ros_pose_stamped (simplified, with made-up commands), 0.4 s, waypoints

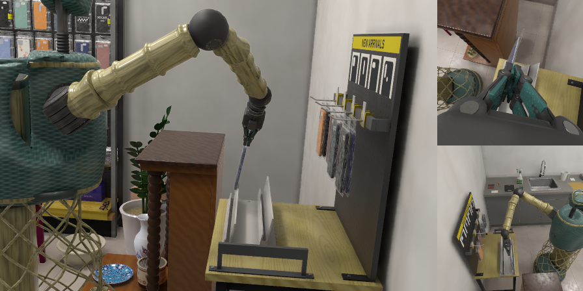R 759 -13 307, 3 52 -85, 93 -34 -17, 1. Base. Camera 96 -1779 717, 28 93 -23, 96 -28 5
pose: {position: {x: 0.7587, y: -0.0134, z: 0.3070}, orientation: {x: -0.801, y: -0.534, z: -0.164, w: 0.217}}
gripper: {position: 0.0012}
base: {forward: 0.0000, left: 0.0000, turn_left: 0.000}

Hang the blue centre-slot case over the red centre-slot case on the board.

pose: {position: {x: 0.8117, y: -0.1256, z: 0.4127}, orientation: {x: -0.799, y: -0.542, z: -0.181, w: 0.190}}
gripper: {position: 0.0000}
base: {forward: 0.0001, left: 0.0000, turn_left: 0.000}
